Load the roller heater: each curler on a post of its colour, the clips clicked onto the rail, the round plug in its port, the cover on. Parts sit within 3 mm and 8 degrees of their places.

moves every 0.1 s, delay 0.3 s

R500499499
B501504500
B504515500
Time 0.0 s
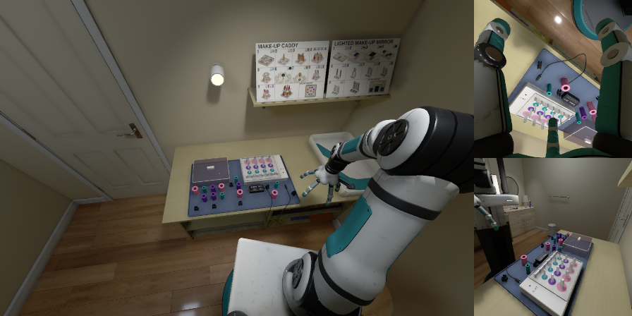C550 R604678353500600500401500516158t500410647i585472647m553573647r447573647l415472647e571543289

B508530500
B512542499
B514550499
B515554499
B514554499
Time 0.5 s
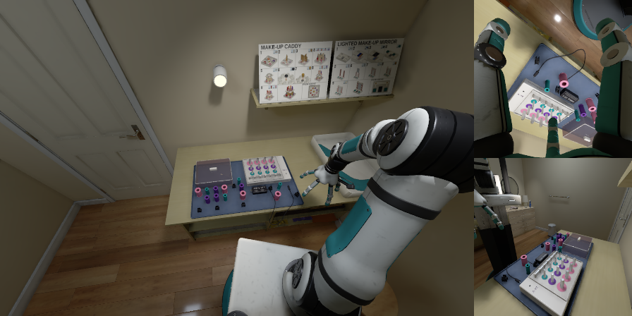C550 R603678354500600500401500516158t500410647i585472647m553573647r447573647l415472647e571543289

B513548500
B510538500
B507525500
B503511500
hold
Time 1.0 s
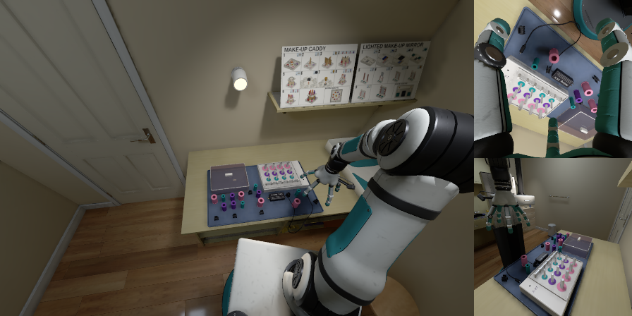C550 R605677353500600500401500516158t500410647i585472647m553573647r447573647l415472647e574543288

hold
hold
hold
hold
hold
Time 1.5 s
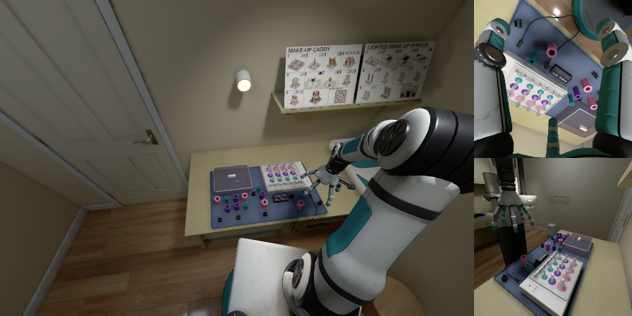C550 R604678353500600500401500516158t500410647i585472647m553573647r447573647l415472647e571543289

hold
hold
R500503499e500504500
R500509499e500510500
R500516499e500517500
R500521499e501521501
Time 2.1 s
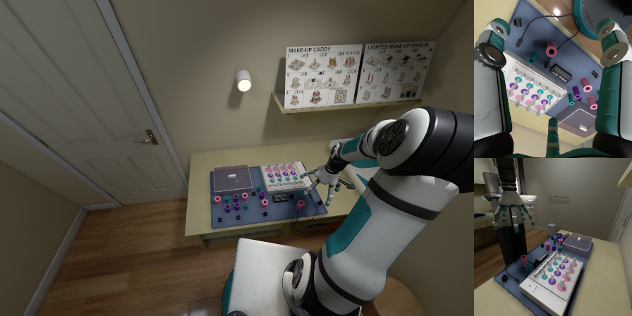C550 R604678354500600500401500516158t500410647i585472647m553573647r447573647l415472647e571543289

R500526499e502523503
R500523499e501522502
R501521498e500521500
R501519498e500520499
R500518499e500520500
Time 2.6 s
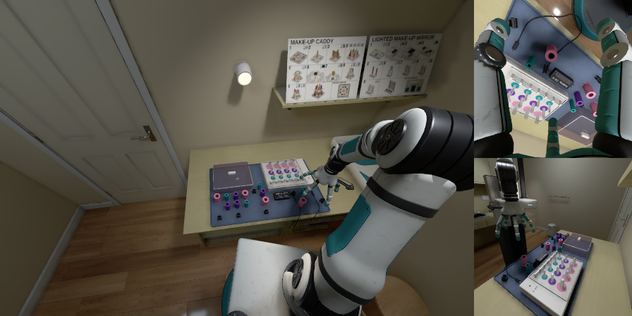C550 R604680354500600500401500516158t500410647i585472647m553573647r447573647l415472647e572542290

R500518500e500520500
R500520499e500521500
R500520499e500521500
R500518499e499520499
R500513499e498518496
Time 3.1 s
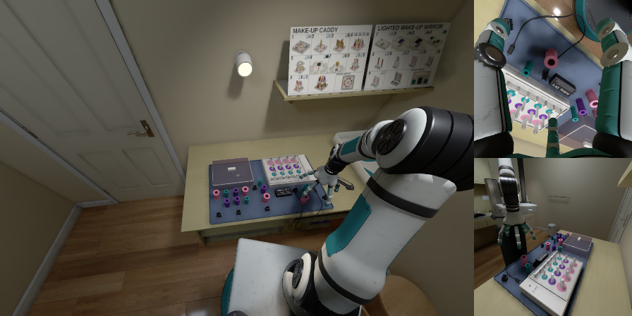C550 R604679354500600500401500516158t500410647i585472647m553573647r447573647l415472647e572542290

hold
hold
hold
hold
hold
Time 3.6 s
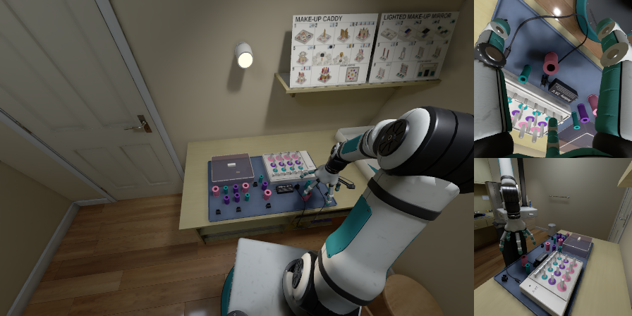C550 R604677354500600500401500516158t500410647i585472647m553573647r447573647l415472647e571543289

R500500499500501500500t500501500i499500500m499499500r501499500l501500500
R499500500t500504500i496501500m497496500r503496500l504501500
R498500502500502500500t500508500i493503500m496494500r504494500l507502500
R498500503500504500500t500510500i491503500m494492500r506492500l509503500
R498502503500505500500t500510500i490503500m494492500r506492500l510504500
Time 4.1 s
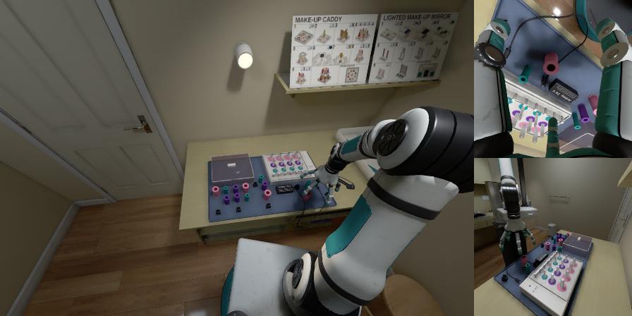C550 R604678354500600500401500517158t500411647i585472647m552572647r448572647l415472647e571543289

R498504502500506500500t500508500i490503500m494491500r506491500l510504500
R499505500500507500500t500506500i490503500m494491500r506491500l510503500
R500506499501507500500t500505500i490503500m494491500r506491500l510503500
R500506499501507500500t500506500i490503500m494491500r507491500l510503500
R500506500500507500500t500507500i490504500m493491500r507491500l510503500
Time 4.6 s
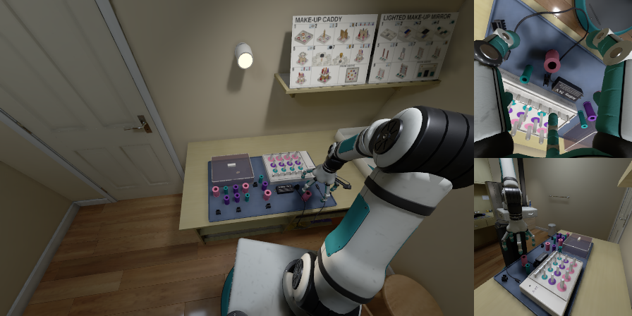C550 R603679356500600500403500525133t500425647i571477647m544560647r456560647l429477647e571544291

R500506500500508500500t500508500i490504500m493491500r507491500l510503500
R500506500500508500500t500508500i489504500m493491500r507491500l511503500
R500506499500508500500t500508500i489503500m493491500r507491500l511504500
R500506499500508500500t500508500i489503500m493491500r507491500l511504500
R500506499500509500500t500509500i489503500m493490500r507490500l511504500
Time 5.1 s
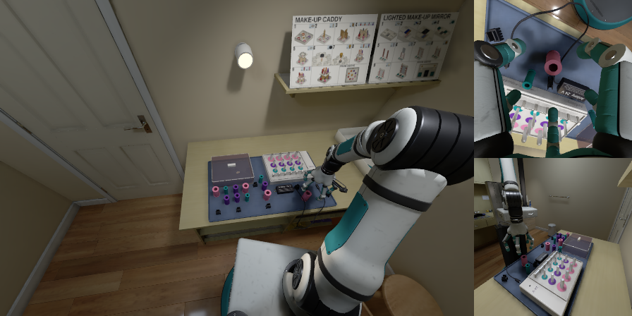C550 R603683356500600500408500539105t500435647i556482647m534547647r466547647l444482647e572545293

R500506500500509500500t500509500i489504500m494491500r506491500l511504500
R500506499501508500500t500510500i495502500m497495500r503495500l506502500
R500506499501508500500t500511500i495502500m498497500r502497500l505502500
R500506499500508500500t500511500
R500506499500507500500t500503499i494502499m496495499r503496499l506502499
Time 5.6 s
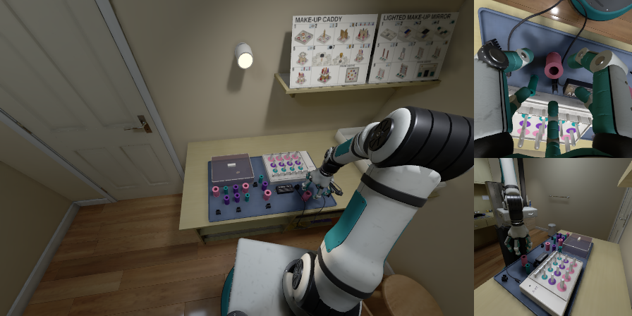C550 R603687356500600500415500553074t500448647i541487647m525534647r476534647l459487647e573547296

R500505499500507500500t500506498i489504497m493491497r507491497l511503497
R500505499500507500500t500503500i500500499m500500499r500500499l500500499
R500506499500506500500i503499500m502503500r498502500l497499500
R500506499500506500500
R500505499500505500500i503499501l497499501
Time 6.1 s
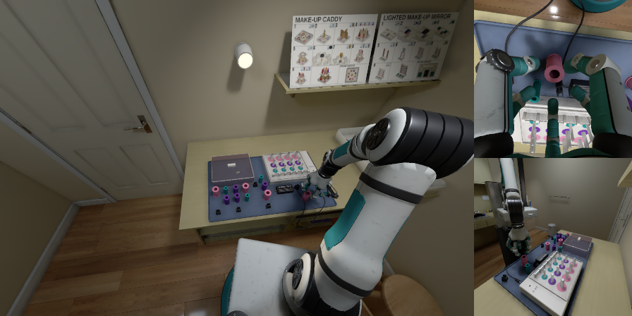C550 R603690356500600500424500565056t500459646i532490646m520527646r480527646l468490646e574548298

R500504499500504500500
R500503499
R500501499501501500500
R500500499
R500500499500501500500
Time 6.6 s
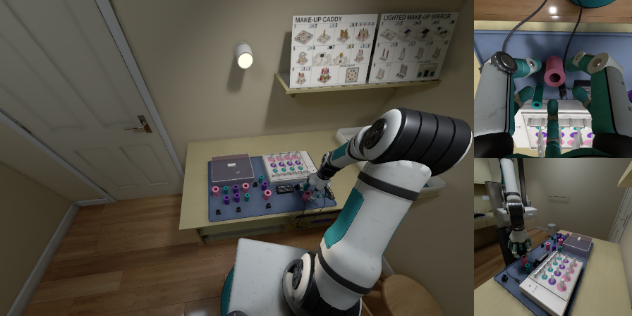C550 R602693356500600499430500572061t500461647i537488646m523531646r477531646l463488646e575550300

hold
hold
hold
hold
R501498498
hold
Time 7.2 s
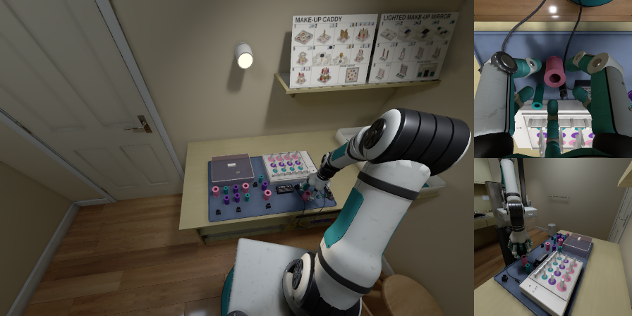C550 R602694356500600500431500573061t500461647i537488647m523531646r477531646l463488647e575550300

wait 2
R498504502t500504500i497501500m499498501r502498501l503501500
R496510505t500506500i495501500m498497501r503497501l505501500
R497515504r503497500
R499517501t500506500i495501500m497496500r503496500l505501500
R500515498t500506500i495502500m496495500r503495500l505502500
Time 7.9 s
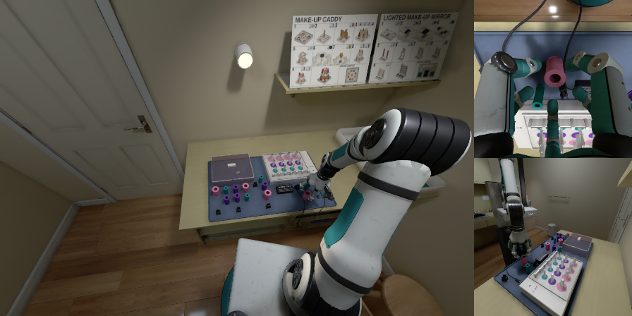C550 R602694356500600500431500573061t500462647i537488647m523531646r477531646l463488647e575551301

R500509499t500506500i495502500m496495500r503496500
R500504499t500506500i495502500m496495500r503495500l505502500
Rt500506500i495502500m496495500r503495500l505502500
R500501499t500506500i495502500m496495500r503496500l505502500
Rt500506500i495502500m496495500r504496500l505502500
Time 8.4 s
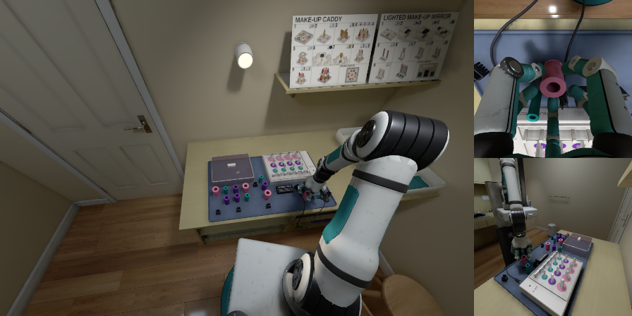C550 R601702357500600500431500573045t500472647i530490647m519526647r482525647l470490647e577555306

R500499499t500501500i495501500m498497500r501499500l505502500
R500497499t500500499i495501500m499499499l501500500
R500490499t500504498i498500499m497496498r502497498l502500499
R500481501t500509496i493503496m493491495r507491495l509502496
R500470505t500514494i487505492m489485492r511486492l516505492
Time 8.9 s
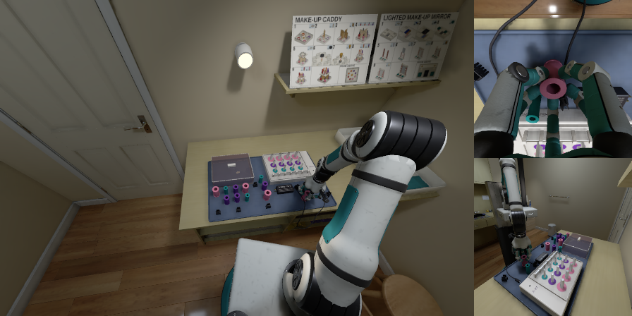C550 R601703358500600500431500573034t500477648i523493647m515521648r484522648l476492647e577555306

R500462512t500516492i482506490m487482489r513482489l520506489
R500460523i483506491l519506490
R501463534t500515493
R501470544r511483490
R500479550
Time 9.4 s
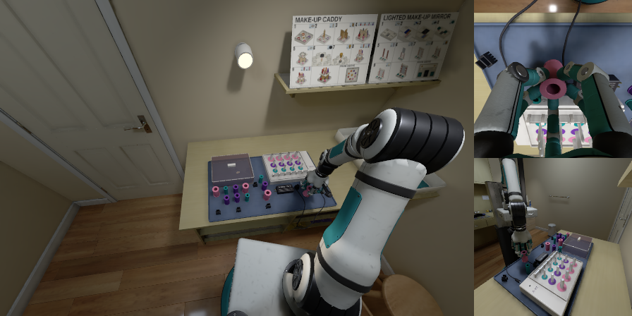C550 R601691360500600500431500573032t500478647i521493646m515520647r485521647l477493646e574550301

R500487552
R500493553
R500497553
R500499554
R500499554
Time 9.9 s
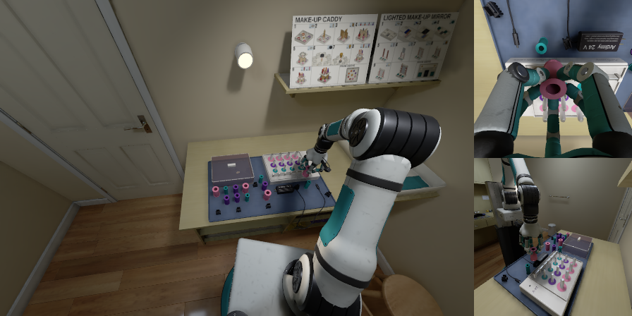C550 R601676385500600499431501573031t500479647i521493646m515520647r486521647l477493646e573554307

R500499553m486484489l518504491
R500499547
R500499539
R500498527
R501498517
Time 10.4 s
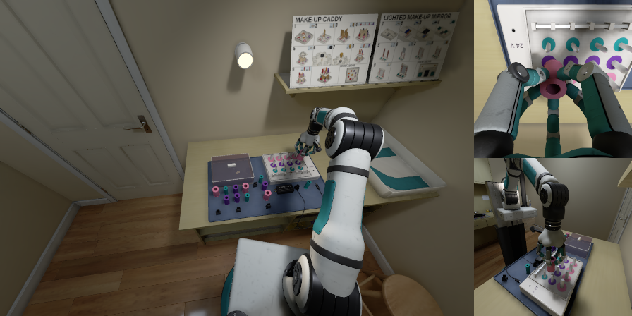C550 R601676415500600499431501573031t500479647i521493646m515520647r486521647l477493646e574574325

R501498508
hold
hold
hold
R501504498
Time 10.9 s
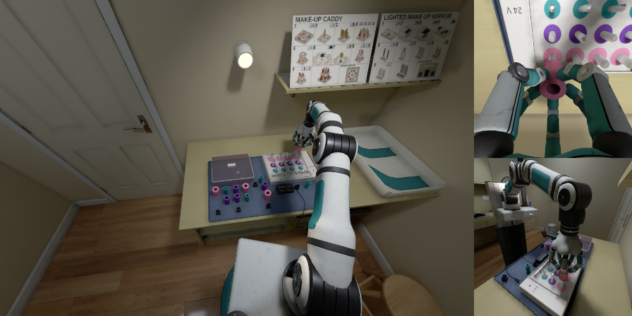C550 R601676429500600499431500573031t500478647i521493646m514520647r485521647l477493646e574590333

R502509498500500499500
R502511498
R500512498
R500517498
R500521498i484506491l518505490
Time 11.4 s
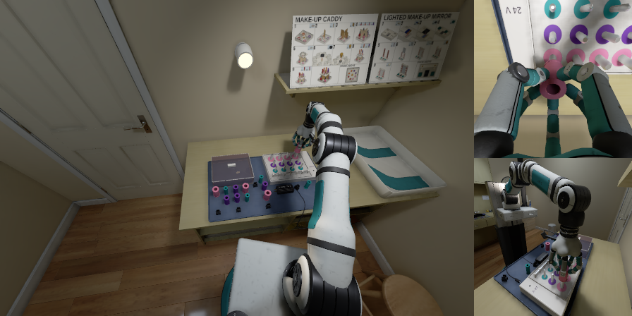C550 R601678429501600500431501573031t500478647i521493646m514520647r485521647l477493646e575590333

R501520499
R501516499
R500511498
R500506498
hold
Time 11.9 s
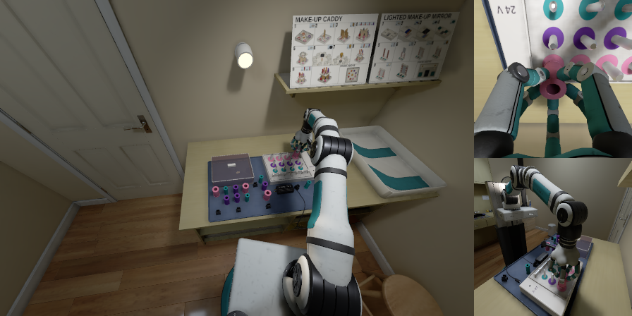C550 R601688428501600500431501573031t500479647i521493646m514520647r485521647l477493646e575595334

hold
hold
Rt500507497i492503496m493491495r506491496l510503496
R500500499t500499500i499500500m500499500r500499500l501500500
Ri501500500m500501500r500501500l499500500
Rm500501500r500501500
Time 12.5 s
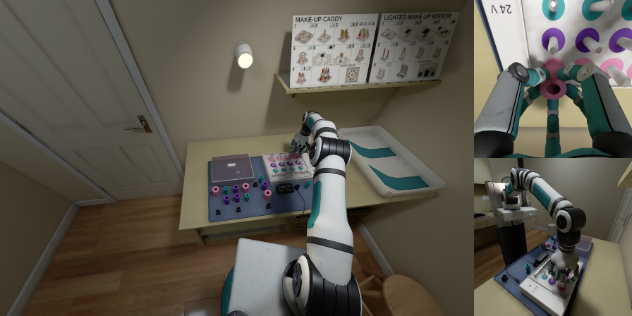C550 R601691428501600500431501573031t500479647i521493646m514520647r485521647l477493646e575596335

R501499498t500500499i501500499r500501499l500500499
R501498498t500499499m500501499r499501499l499500499
R500493499t500495499i505498499m503503499r497503499l496498499
R499487498t500491500i508497501m505506499r495506500l491497500
R495481492500498500500t500489500i511496501m506508499r494508500l490496500
R490479485500497500500t500489500i512496501m506508500r494509500l489496500
R481483474500495500500i508497500m504505500r496505500l494498500
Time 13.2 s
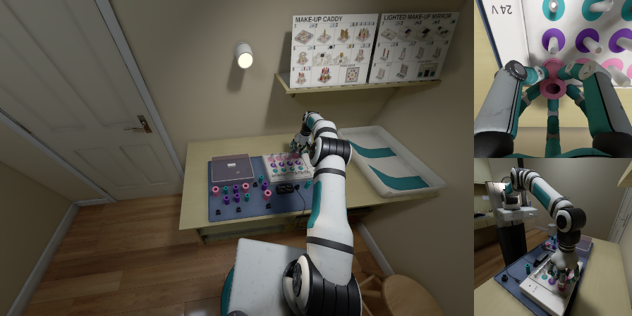C550 R601691428501600500431501573038t500475646i524493646m516522647r483523647l475492646e575596335

R473491465500493500500i504499500r499502500
R469496461500492500500
R468498459500492501500
R468499459499491501500
R469499459499490500500
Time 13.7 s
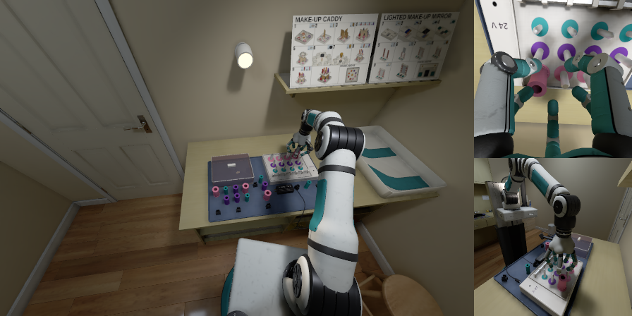C550 R593683418501600500426501567062t500462646i537488646m523531647r476532647l463488646e571577328

R469499459499490500500
R469499459500490501500
R469499459500489501500
R469499459499489500500
R468499459499490500500
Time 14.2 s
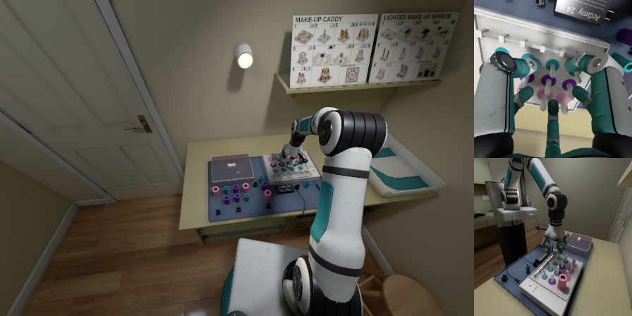C550 R576683396501600500415501553062t500461646i537488646m523531647r477532647l463488646e562559315

R469499459499491501500
R469502459500491501500
R470506460500492501500
R475512466499493500500
R482517475499495500500
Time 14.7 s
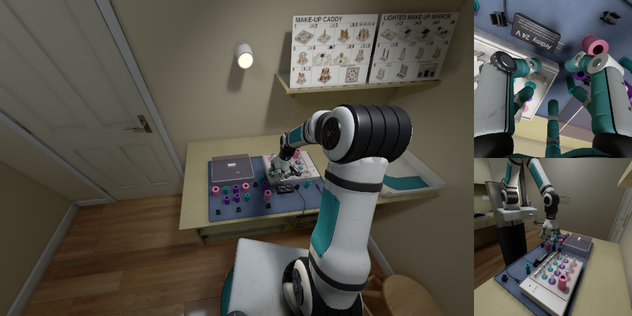C550 R558682374501600500407501536062t500461646i537488646m523532647r477532647l463488646e555548302

R490517485500497501500
R496514493500498501500
R500508497
hold
hold
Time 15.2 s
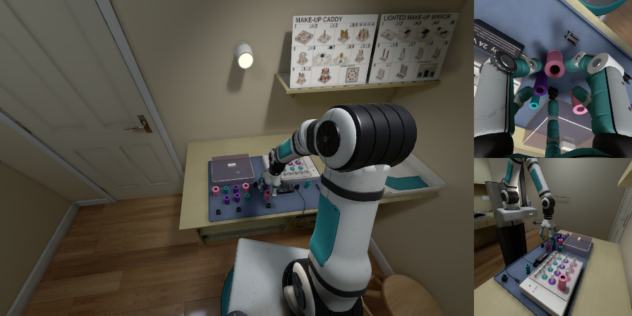C550 R546690359501600500403500525062t500461646i537488646m523532647r477532647l463488646e550545298

hold
hold
hold
R501499500
hold
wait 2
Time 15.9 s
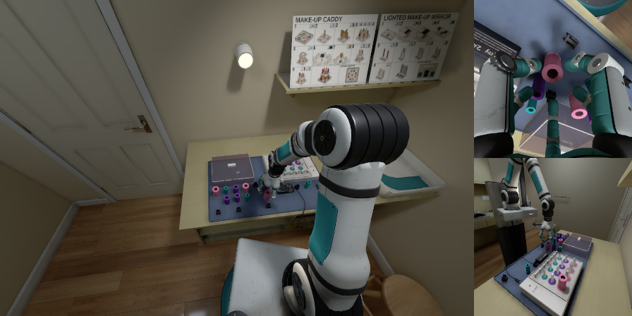C550 R546692358500600500403500524062t500461646i537488646m523532647r477532647l463488646e550546299

R501508499t500503500i497501500m498498500r502497500l502501500
R501518500t500505500i495501500m497496500r503496500l504501500
R501521500r503496500
R501518499t500504500i495501500m497496500r503496500l504501500
R501512498t500504500i495501500m497496500r503496500l504501500
R500507498t500504500i496502500m497496500r503496500l504501500
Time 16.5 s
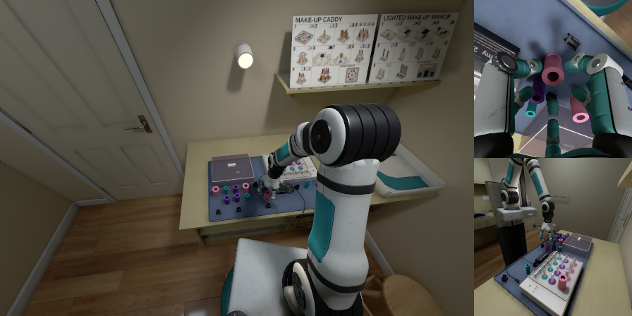C550 R546696359500600500403500524057t500464646i535489647m522530647r478530647l464489646e550548303

R500503499t500504500i495502500m497496500r503496500l504501500
R501501499t500504500i495502500m497496500r503496500l504501500
R501501499t500504500i495501500m497496500r503496500l504501500
Rt500504500i495501500m497496500r503496500l504502500
R501499499t500504500i495501500m497496500r503496500l504502500
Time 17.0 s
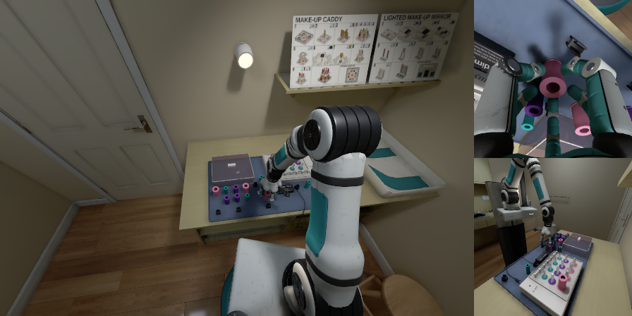C550 R546702359500600500403500524045t500470646i529490647m518525647r482525647l469490646e549552307

R501496499t500504500i495502500m497496500r503495500l504502500
R501489499t500499500i500501499m500499499r500499499l504501500
R501481499t500499500i500500499m500500499r500500499l502500500
R502470500t500506498i492503496m495493496r506493496l506502497
R504462504500501500500t500511495i485505493m491487493r510487493l513504493
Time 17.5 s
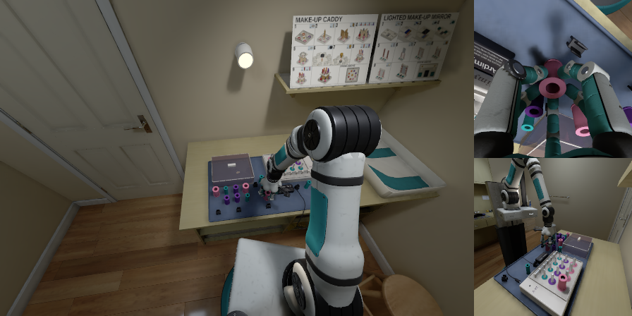C550 R546702359500600500403500524034t500475647i523492647m514520647r485520648l475492646e549552307

R510460515500503500500t500514493i480507490m488483490r513483490l517506490
R517463527500504500500
R524472537500504500500
R527481542500505500500l516505492
R528489545500505500500t500512494
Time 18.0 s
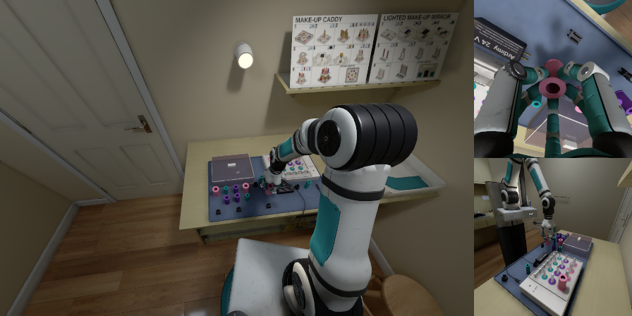C550 R548686362500600500403500526031t500476646i522493646m513519646r486519646l477492646e551545297

R529494545500505500500
R529497544500505500500
R529498544501505500500
R529499545501506500500
R529499545501506499500
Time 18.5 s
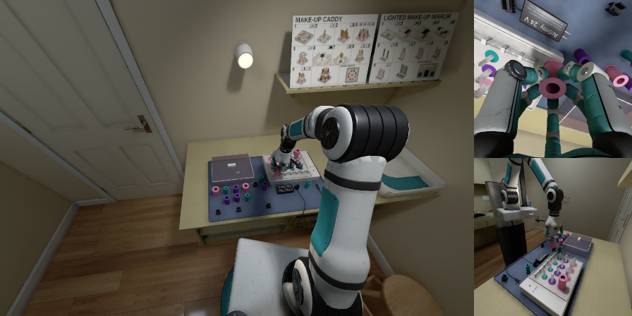C550 R562677385500600500406500534030t500476646i522493646m513519646r486519646l477492646e556550306

R529499545501505499500
R528499544501504500500
R526499539501503500500
R521499532501503500500
R515498523
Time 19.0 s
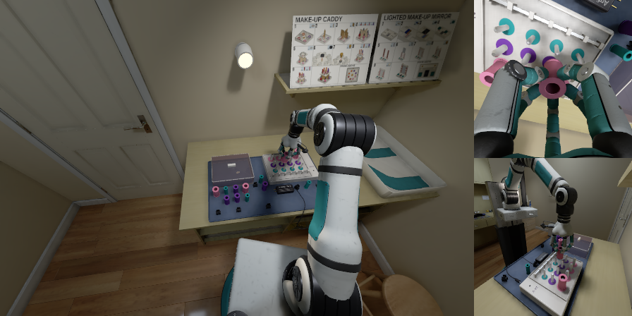C550 R577676410500600500410500544030t500476646i522493646m513519646r486519646l477492646e563566321

R510499514
R505499506
R502499501
hold
Ri481506490l515506492
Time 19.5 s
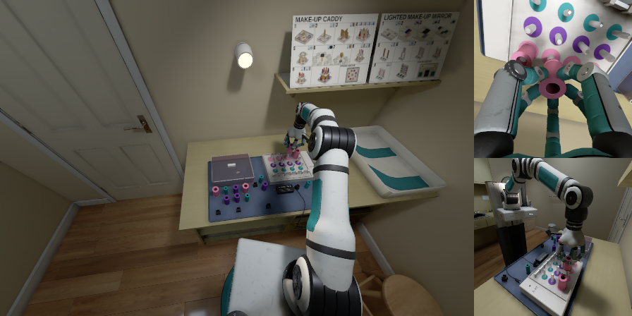C550 R587676426500600500412500548030t500476646i522493646m513519646r486519646l477492646e568582331

hold
R500502499500500498500
R499506499
R499510499500500498500
R501512499r512483489l515505493
R501517498
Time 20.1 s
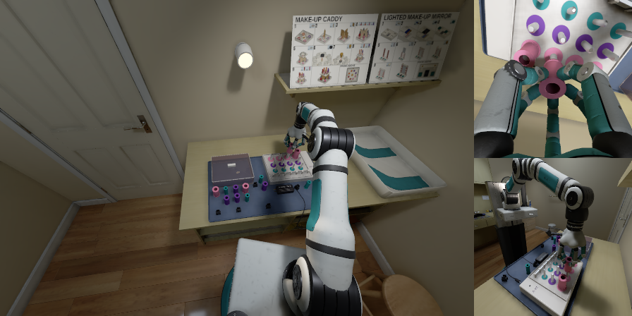C550 R587677427501600500412501548030t500476646i522493646m513519646r486519646l477493646e568583331

R501521498
R501520499
R501517499
R500511498
R500505498
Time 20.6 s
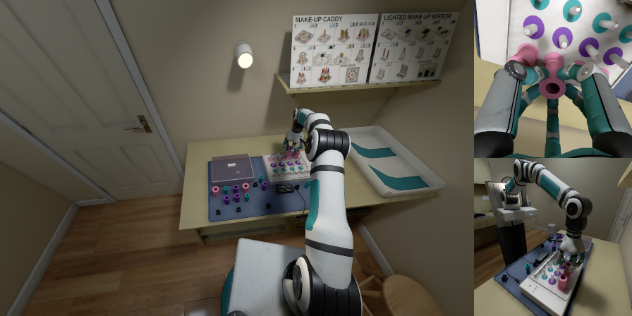C550 R587686427503600500412503548030t500476646i522493646m513519646r486519646l477492646e568587333

hold
R501500499
hold
hold
Rt500509496i486504493m492488493r510487493l511504495
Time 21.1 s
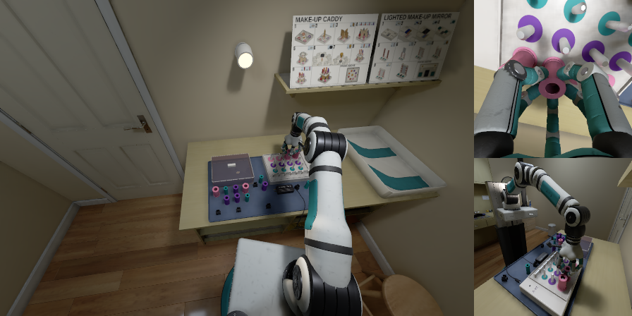C550 R587691427503600500412503548030t500476646i522493646m513518646r486518646l477492646e568589334

Rt500503499i495502498m497496498r503496498l504502499
R501500499t500499500i501500500m500501500r500501500l499500500
hold
R501499498t500499500m501500500r500500499
R500497498i500500499m500500499r499500500l499500500
R500492499t500497500i502499500m502502500r498502500l497499500
